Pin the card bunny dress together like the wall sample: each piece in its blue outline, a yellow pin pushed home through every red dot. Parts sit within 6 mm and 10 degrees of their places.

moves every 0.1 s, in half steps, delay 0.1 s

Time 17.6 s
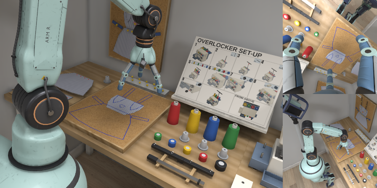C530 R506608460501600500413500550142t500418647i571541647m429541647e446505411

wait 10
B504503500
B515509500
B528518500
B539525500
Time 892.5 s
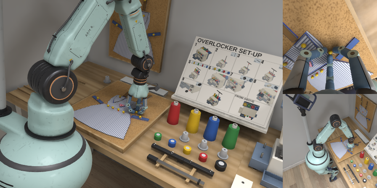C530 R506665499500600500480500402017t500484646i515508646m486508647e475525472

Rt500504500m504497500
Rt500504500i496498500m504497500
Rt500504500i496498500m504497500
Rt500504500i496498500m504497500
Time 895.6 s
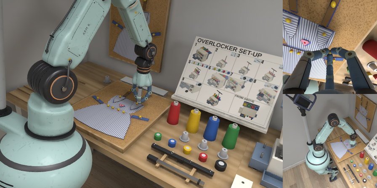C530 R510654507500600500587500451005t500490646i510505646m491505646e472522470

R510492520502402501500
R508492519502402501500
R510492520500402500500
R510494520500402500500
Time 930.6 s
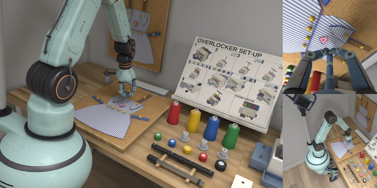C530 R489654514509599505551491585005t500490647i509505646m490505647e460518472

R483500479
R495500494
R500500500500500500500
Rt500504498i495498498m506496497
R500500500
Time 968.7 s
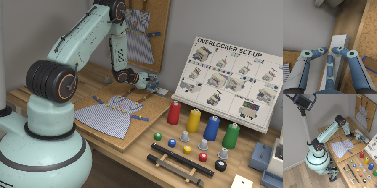C530 R531660560575549545458587475016t500484647i514508646m486508646e470549500

R509490505482498529500
R509492505482500529500
R509492505482500529500
R508494503484498528500
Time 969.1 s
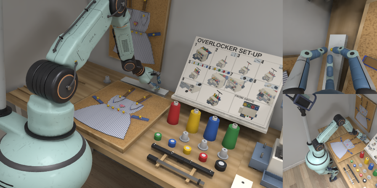C530 R533659561562569537441573465017t500484647i514509646m486508646e472543495

R506494505486498525500
R506496505487498523500
R506498505489498521500
R506500502488500519500
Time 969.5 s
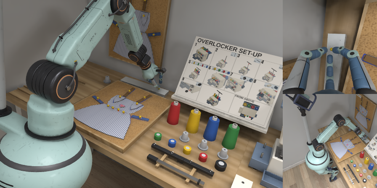C530 R534658562548582531430557457017t500484647i514509646m486508646e474542493

R506502502487500520500
R505504504485498526500
R505506506484498531500
R505506506484498531500
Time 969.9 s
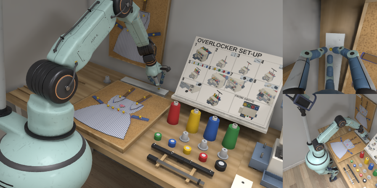C530 R535659563534592522422540452017t500484647i514509646m486508646e478546494

R505504506484496531500
R507504508484496531500
R506504505488498526500
R505502504490500520500
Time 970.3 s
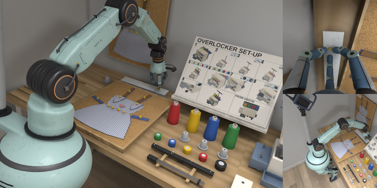C530 R536660564512599511417516447017t500484647i514509646m486508646e484556496

R503500502493500512500
hold
hold
R500502500
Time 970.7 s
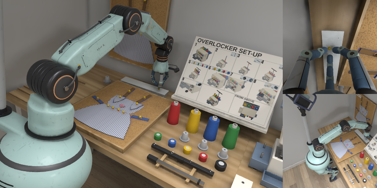C530 R536660564504600507416507446017t500484647i514509646m486508646e486560497

R502510501
R503516502502502501500
R502518504
R502518504500502500500
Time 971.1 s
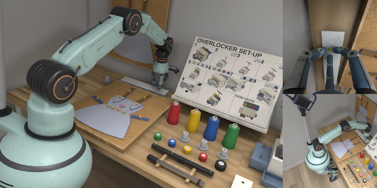C530 R537662564504600507416507447017t500484647i514509646m486508646e487562498

R500512503500502500500
hold
hold
hold
hold
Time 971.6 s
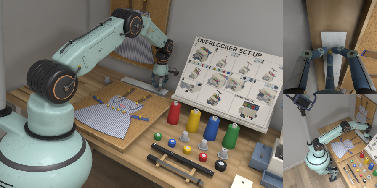C530 R537664565504600507415507448017t500484647i514509646m486508646e487563498

R500502500
hold
R500504500
R500504500
R500504500
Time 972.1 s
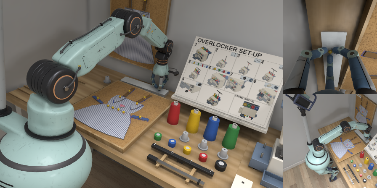C530 R537665565504600507415507448017t500484647i514509646m486508646e487564498

R500504500
R500504500
hold
R500500500
Ri501500501
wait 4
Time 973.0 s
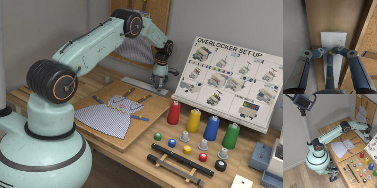C530 R537665565504600507415507448016t500484647i514508646m486508646e487564498

R501492498
R500484493497498500500
R502486481493494502500
R501494476492492504500
R501504483495494504500
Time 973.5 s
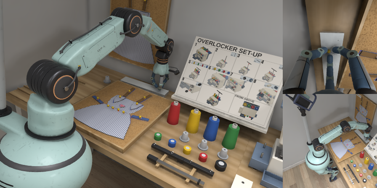C530 R537663562503600504416505445017t500484647i514508647m486508646e487562497

R502510491
R502510497
R500506500
hold
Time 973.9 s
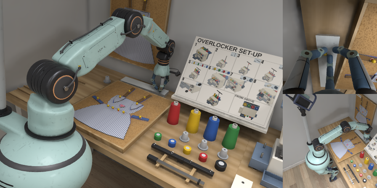C530 R537664560501600502418503443017t500484647i514508647m486508646e488563498

hold
hold
R500492503
R498484509500498500500
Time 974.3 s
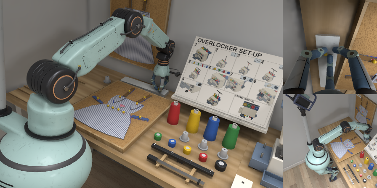C530 R537664560501600502418503444017t500484647i514508647m486508646e488563498

R494488518
R492496524
R494502518
R498504506
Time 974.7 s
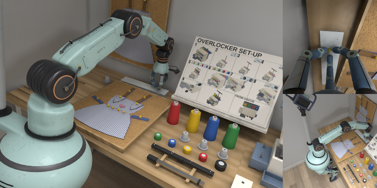C530 R536663564502600502418503443017t500484647i514508647m486508646e487565499

hold
hold
hold
R498504503499500502500t500495500i504502500m496502500
R496506505
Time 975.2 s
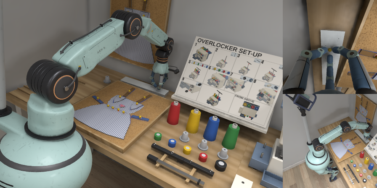C530 R536663564501600502418502443017t500484647i514508647m486508646e487566499

R498508503
R499508502
R500506500
R500504500
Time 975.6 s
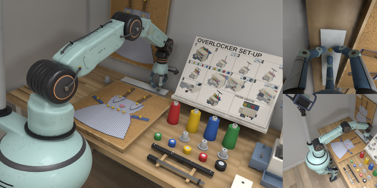C530 R535665565501600502418502443025t500479647i518510647m482510647e487567500

R496502502
R492500504
R491500505
R491500505
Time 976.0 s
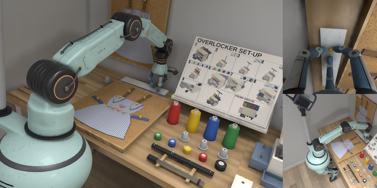C530 R534665566501600502418502443026t500479647i518510647m482510647e486567500

hold
hold
R507500498
R512500494
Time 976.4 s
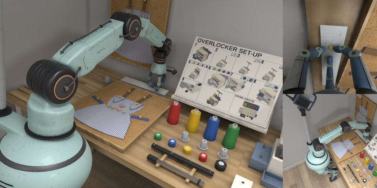C530 R533665566501600502418502443026t500479647i518510647m482510647e486567500

R516500492
R515500491
R509500495
hold
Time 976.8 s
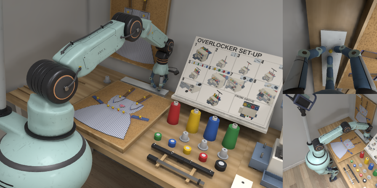C530 R536665564501600502418502443026t500479647i518510647m482510647e488567500

hold
Rt500504500i497498500m503498500
Rt500504499i495497498m504498499
Rt500503500i497498500m503498500
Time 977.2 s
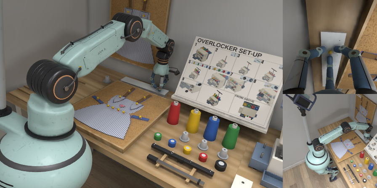C530 R537665564501600502418502443021t500482647i516509647m484509646e488568500

Rt500503499i496498499m504498499
Rt500499500i501501500m499500500
Rt500500501i500501500m500500501
Rt500500501m499501501
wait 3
R498500499501478498500
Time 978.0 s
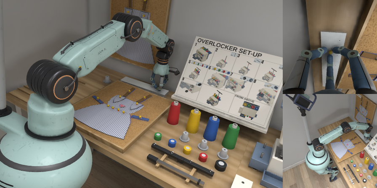C530 R537665564501600502418502443018t500483647i515509646m485509647e488568500

R494500501501460496500
R496500502500472497500
R499500502500490497500
hold
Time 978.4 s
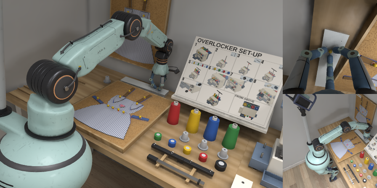C530 R536665565502600502430503428018t500483647i515509646m485509647e487566500

hold
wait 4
R500502500
hold
R500502500
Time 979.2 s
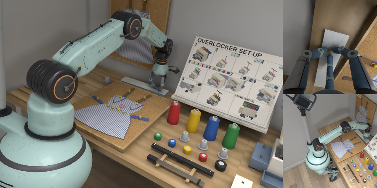C530 R536665565503600502431504428018t500483647i515509646m485509647e487566500

R500502500
hold
R500504500
hold
R500500500
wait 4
Rm500499500
hold
R503500500
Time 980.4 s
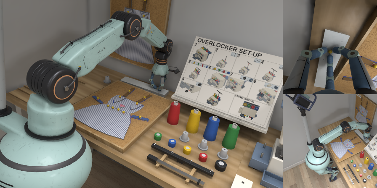C530 R536665565503600502431504428018t500483647i515509646m486508647e487566500

hold
R503502500
Rt500506500i497497501m505498500
Ri497497500
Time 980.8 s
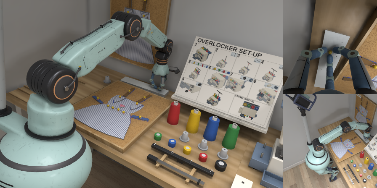C530 R536665565503600503431504428016t500484647i514509647m486508647e487567500

R500502500t500506500i496497500m505498500
Rt500506500i495497500m505497500
Rt500506500m504497500
Rt500504498i496498498m504497498
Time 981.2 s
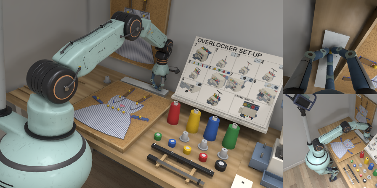C530 R536665565503600503431504428007t500490648i511506648m490506648e487566500

Rt500506495i492496494m508495494
Rt500508494i490494493m510494493
hold
Rt500507496i491495495m509495495
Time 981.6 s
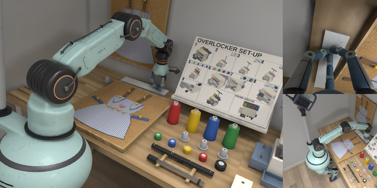C530 R536665565503600502431504428005t500491646i511506646m491505646e487567500

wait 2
R500500500
R500498500500504500500
R501498498500524503500
R503500500499540504500
R502502501500530503500
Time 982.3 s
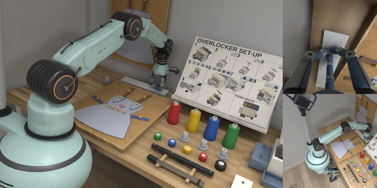C530 R536665564502600502422503437005t500491646i511506646m491505646e488567500

Rt500505497i493496496m507496496
R500500500500502500500t500502499i498499499m502499499
Rt500499500i501501500m499501500
Rt500497500i503502500m497502500
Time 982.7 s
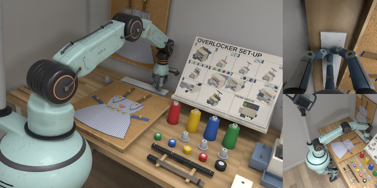C530 R537665565501600502417502444006t500490646i511506646m490505646e488568500

Rt500496500i504502500m496502500
hold
Rt500497500i502501500
hold
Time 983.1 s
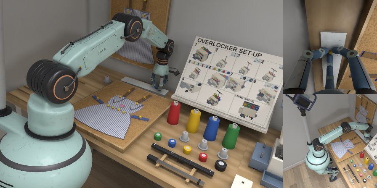C530 R537665565501600502417502444015t500485646i515508646m487507646e488568500

hold
hold
R498500499500496500500
R498500499500476500500
R497498500498460499500i499500500
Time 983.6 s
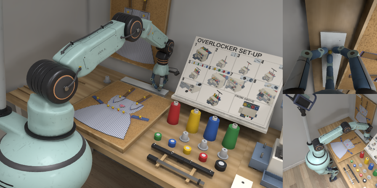C530 R536665564501600502422502438016t500485646i515508646m487508646e488567500

R497500500498472499500
Rt500499500
hold
Rm499501500
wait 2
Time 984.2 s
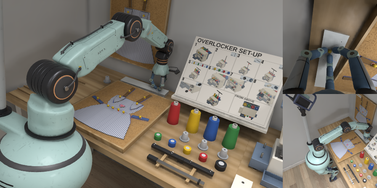C530 R536665564502600502430502429016t500484646i514508646m486508646e487567500

hold
hold
R501500498
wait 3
R505500504
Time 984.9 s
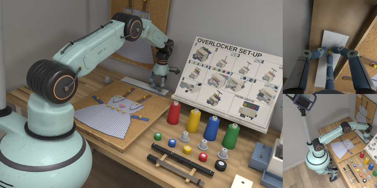C530 R536665564502600502430502429017t500484646i514508646m486508646e487567500

R508498506
R505500504
hold
hold
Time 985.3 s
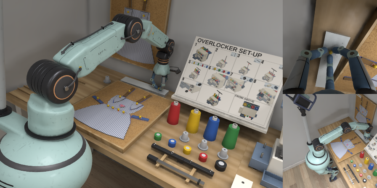C530 R537665565502600501430502429017t500484646i514508646m486508646e488569500

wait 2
R500502500
R498502499t500504500i497498500m504498500
hold
Rt500504500i497498500
Rt500504500i496498500m504498500
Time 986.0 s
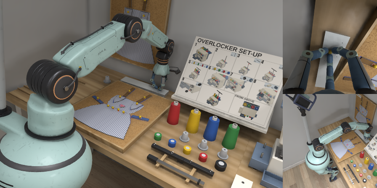C530 R537665565502600502430502429010t500487646i511507646m489507646e488569500

Rt500504500m504498500
Rt500501500i500501500m500499500
Rt500503498i496498497m504497497
Rt500506496i492495495m508495495
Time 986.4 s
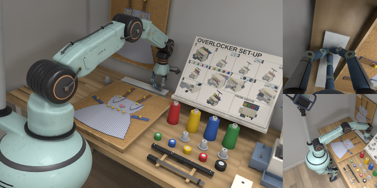C530 R537665565502600502430502429008t500489647i511506646m490506647e488569500

Rt500507496i491494495m509495495
hold
hold
hold
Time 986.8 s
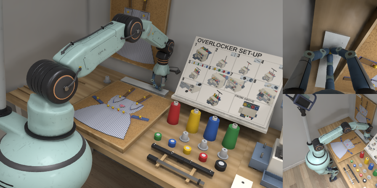C530 R537665565502600501430502429006t500490646i510505646m491506646e488569500

R501498498
R501492498501500498500
R498482496502500497500
R493476492505500494500
R493480492511502486500
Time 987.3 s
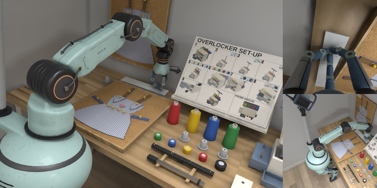C530 R537663564503600503430504429006t500490646i510505646m491506646e486563499

R492488494516506477500
R489492494516508472500
R489494494516508472500
R492494494518506473500
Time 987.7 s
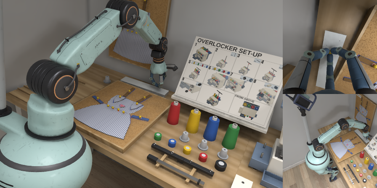C530 R536660563521597514429524434006t500490646i510505646m491506646e480550495

R495494494518506473500
R494494495517506475500i491496495
R492494497517506475500
R494496495516506477500
